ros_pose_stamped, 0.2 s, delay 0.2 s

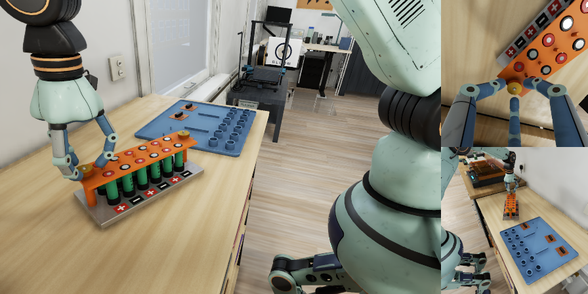R 499 252 105, 0 0 -100, -100 10 0, 36, tips 0 -26 147, 22 13 147, -22 13 147. Base. Camera 168 508 353, 28 -83 -49, -93 -35 6
pose: {position: {x: 0.4994, y: 0.2518, z: 0.1048}, orientation: {x: 0.671, y: -0.741, z: 0.000, w: 0.000}}
gripper: {position: 0.0356}
thumb: {thumb_x: 0.0000, thumb_y: -0.0258, thumb_z: 0.1466}
index: {index_x: 0.0222, index_y: 0.0131, index_z: 0.1468}
middle: {middle_x: -0.0224, middle_y: 0.0129, middle_z: 0.1465}
base: {forward: 0.0000, left: 0.0000, turn_left: 0.000}

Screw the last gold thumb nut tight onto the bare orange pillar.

pose: {position: {x: 0.4983, y: 0.2518, z: 0.0979}, orientation: {x: 0.660, y: -0.752, z: 0.000, w: 0.000}}
gripper: {position: 0.0240}
thumb: {thumb_x: 0.0000, thumb_y: -0.0196, thumb_z: 0.1467}
index: {index_x: 0.0162, index_y: 0.0096, index_z: 0.1469}
middle: {middle_x: -0.0184, middle_y: 0.0109, middle_z: 0.1465}
